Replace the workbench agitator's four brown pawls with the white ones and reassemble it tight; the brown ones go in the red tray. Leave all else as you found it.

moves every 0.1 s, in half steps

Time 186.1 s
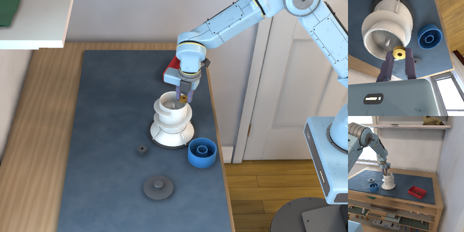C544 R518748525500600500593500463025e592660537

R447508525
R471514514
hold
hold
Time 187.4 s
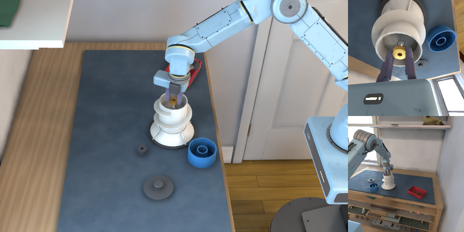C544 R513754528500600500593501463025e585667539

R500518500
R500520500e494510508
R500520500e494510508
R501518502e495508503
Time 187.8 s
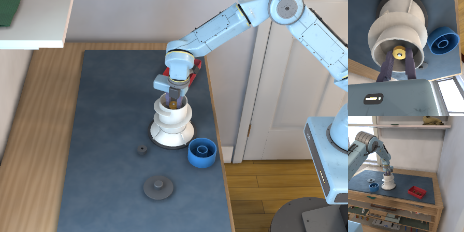C544 R513758528500600500593500463025e584669540

R500514500e496506501
R500508500e496504501
R500502500e498500501
hold
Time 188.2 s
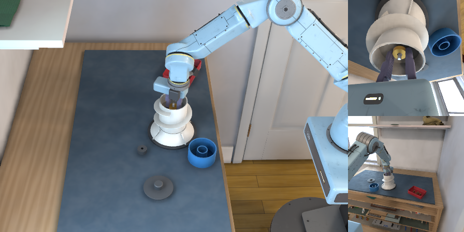C544 R513760528499600500593501463025e583670540

hold
R500502500502500499510
R500502500502500499509
hold
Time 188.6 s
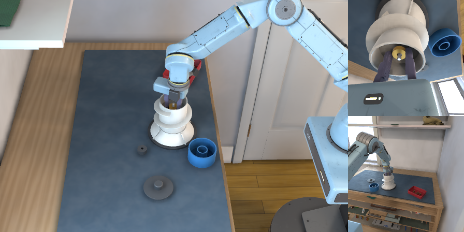C544 R513760528500600501593501463034e583670540

hold
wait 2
R504498499
R506496498
R504488499
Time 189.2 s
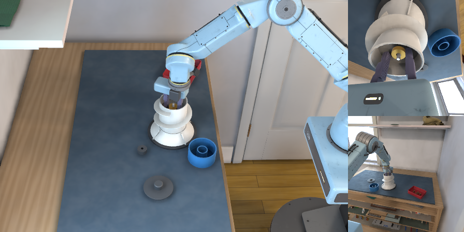C544 R513760528500600501593501463035e583669540

R500476500
R499456498500498500500
R495444495500492500504
R481454484500476500500
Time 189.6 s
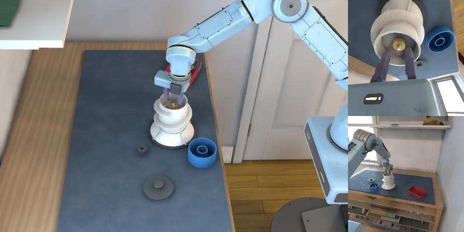C544 R513751528500600501594501465038e586666539

R466476472498458501500
R449492458500436500500
R436498447500418500500
R432504442500412500500
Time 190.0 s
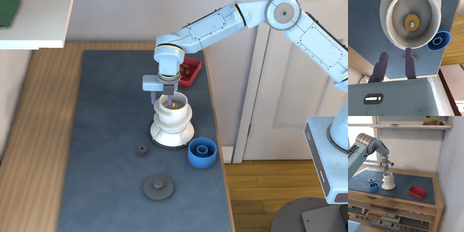C544 R503748519499600501600501510039e579673535

R433512444500414500500
R442536454500426500500
R455562463500440500500
R473588478500464500500
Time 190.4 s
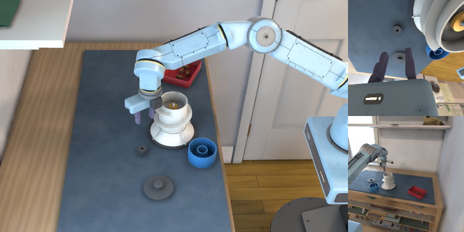C544 R490755509500600501580500560039e568689528

R489600490500484500500
R498598499
R500588500
R500558500e491532511
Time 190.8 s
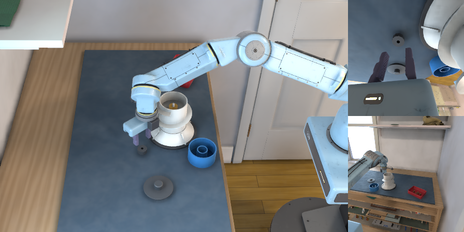C544 R489776507500600501575500566039e564700528

R501532502
hold
hold
R499500498
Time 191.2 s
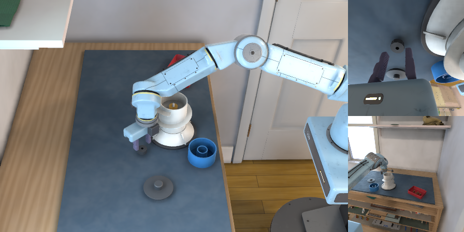C544 R489780508500600501575500566039e563702529

hold
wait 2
R500504500
R499510498
R499514498
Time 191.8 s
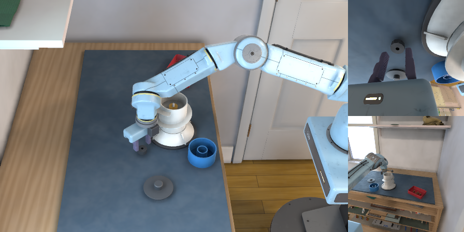C544 R489781507500600501575500566039e563703529

R500516500
R498520501
R498524499
R497520495
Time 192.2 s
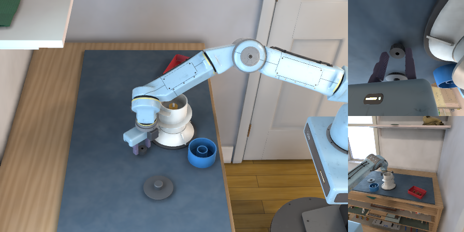C544 R488785507500600501575500566039e562706528

R495514495
hold
hold
hold
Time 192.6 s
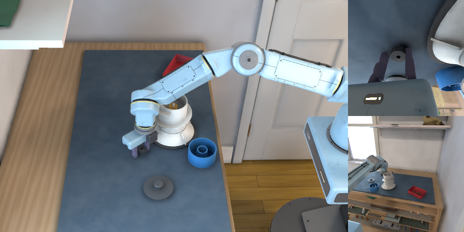C544 R488787507500600501575500566039e561708528

R500500500500500500461
hold
hold
hold
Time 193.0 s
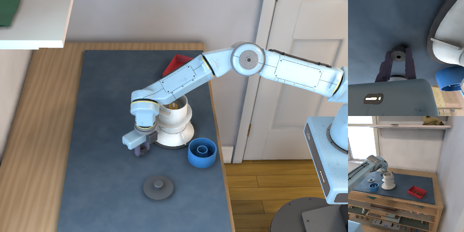C544 R488787507500600501575500566027e561708528

hold
hold
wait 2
R500492500
R500482500
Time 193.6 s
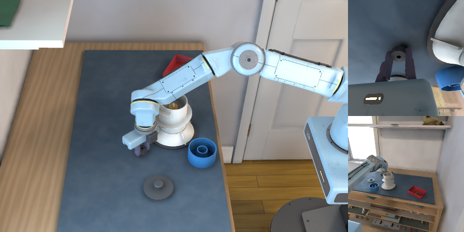C544 R488786507500600501575500566027e561707528

R500458500
R500432500
R500408500
R501396502
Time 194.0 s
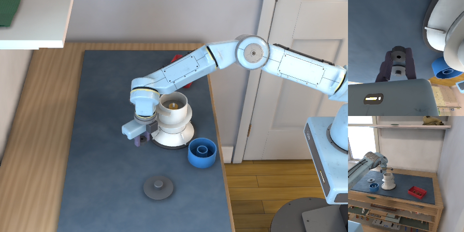C544 R488773507499600501575500566027e564700527

R505392505500498500500
R514396513500492500500
R530414533500482500500
R548438555499472498500
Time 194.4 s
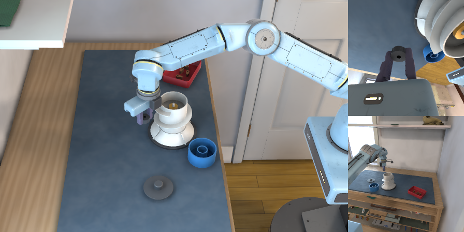C544 R491751510499600501571500571027e570687529

R563466572499464498500e553436575
R569486579500458500500
R566498577500460500500
R559500567499464498500
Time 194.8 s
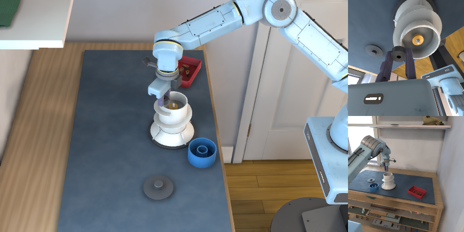C544 R505747526499600501548500588027e582674545

R539508543499476498500
R519514524500488500500
R506512507
hold
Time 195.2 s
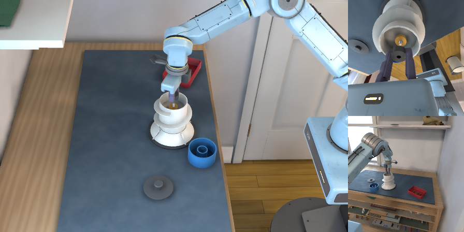C544 R511749532499600501537500593027e586671550

hold
R500500500
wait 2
R500510500
R502520499
R500524500
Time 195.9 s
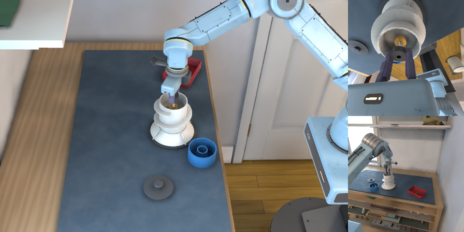C544 R511751532499600501537500593027e585672550

R500520500
R500518500
R500516500
R500514500
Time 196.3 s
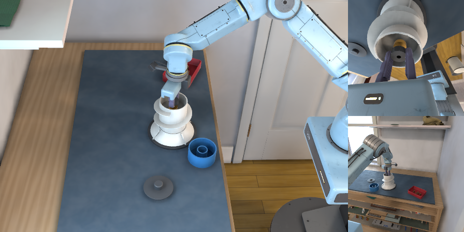C544 R511755532499600501537500593027e584674551

R500512500
hold
hold
R502506499500522500500
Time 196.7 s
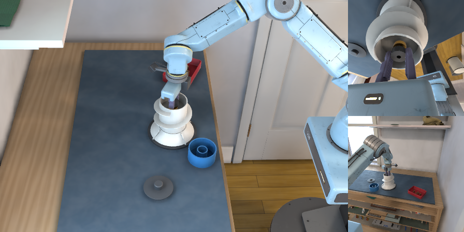C544 R511756532499600500537500593027e584674551

R503506497500548500500
R507506494500576500500
R508506492500594500500
R506506490500604500500
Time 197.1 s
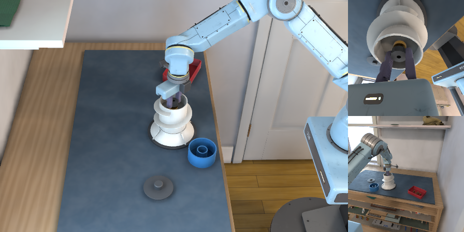C544 R512756531499600501577500563027e585671547

R505506488500606500500e500490477
R503506489500608500500
R501506487500608500500
R497506488500612500500
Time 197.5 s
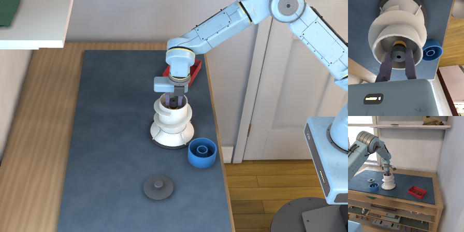C544 R513756529500600501600501490027e585669541

R495506489500612500500
R493506489500612500500
R492506492500616500500
R488506495500614500500
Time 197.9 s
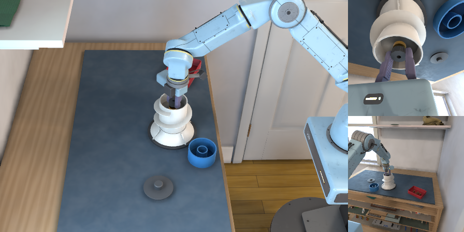C544 R511756526500600500559500420027e584668533

R489506497500616500500
R487506499500618500500
R488506501500616500500
R487506506500616500500
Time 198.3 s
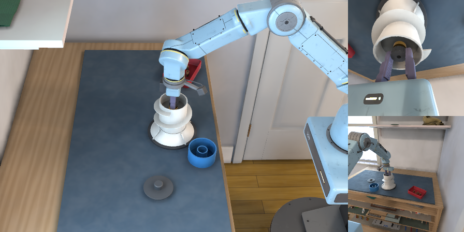C544 R509756526500600500479500402027e582669525

R489506507500616500500
R490506509500616500500
R493506512500616500500e491508475
R495506512500616500500e492508477
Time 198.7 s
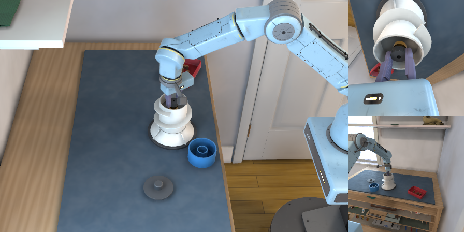C544 R506756528500600500412500452027e580670519

R497506513500616500500
R502506514500618500500
R504506514500616500500
R506506513500616500500
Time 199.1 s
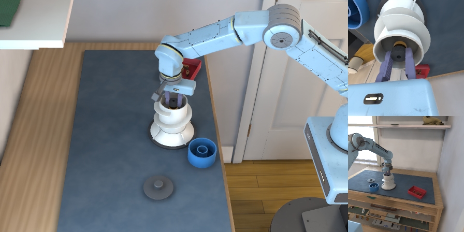C544 R506756530499600500406500535027e579671513

R509506510500616500500
R510506508500616500500
R512506505500616500500
R513506503500618500500
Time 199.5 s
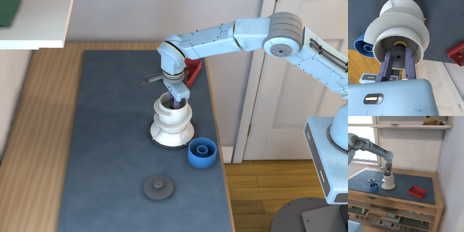C544 R508756532499600500465500594027e579673505

R513506501500618500500
R512506499500606500500
R510506497500580500500
R505504497500554500500
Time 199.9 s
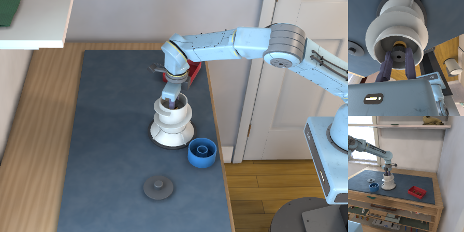C544 R511756532499600500537500593027e578675497

R502504499500526500500e499502496
hold
R500504500
hold
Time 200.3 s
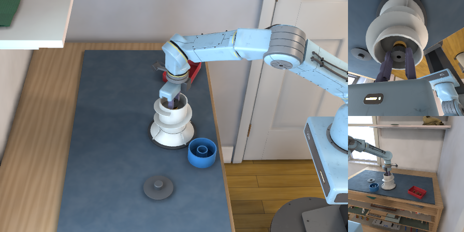C544 R511756532499600500548500588027e579675496

R500504500500500500511
hold
hold
hold
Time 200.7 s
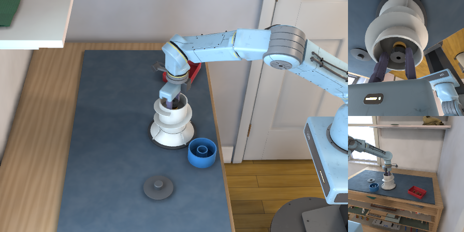C544 R511757532499600500548500588038e579675496

R499500502500490500500
R496496507500466500500
R492494510500436500500
R487496506500406500500
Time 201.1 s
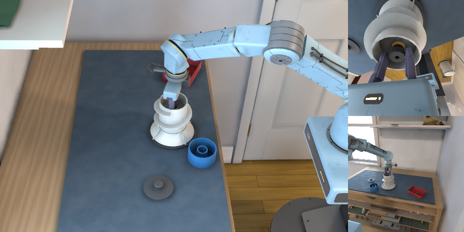C544 R510756533499600500515500599038e579674500

R484500500500386500500
R482502496500380500500
R483500492500380500500
R484498488500380500500
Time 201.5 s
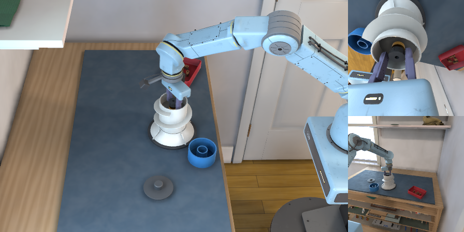C544 R507756532499600500433499574038e578673509

R488500485499378498500
R491500484499380498500
R497502482500382500500
R501500481500382500500
